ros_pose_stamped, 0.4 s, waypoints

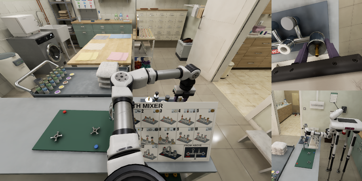R 716 -285 954, -1 -1 -100, 2 -100 0, 47. Base. Camera 254 0 1461, 75 0 -66, 0 -100 0
pose: {position: {x: 0.7161, y: -0.2849, z: 0.9539}, orientation: {x: 1.000, y: 0.008, z: -0.004, w: 0.003}}
gripper: {position: 0.0475}
base: {forward: 0.0000, left: 0.0000, turn_left: 0.000}

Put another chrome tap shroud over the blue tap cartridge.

pose: {position: {x: 0.7161, y: -0.2848, z: 0.9521}, orientation: {x: 1.000, y: 0.008, z: -0.003, w: 0.003}}
gripper: {position: 0.0595}
base: {forward: 0.0001, left: 0.0000, turn_left: 0.000}
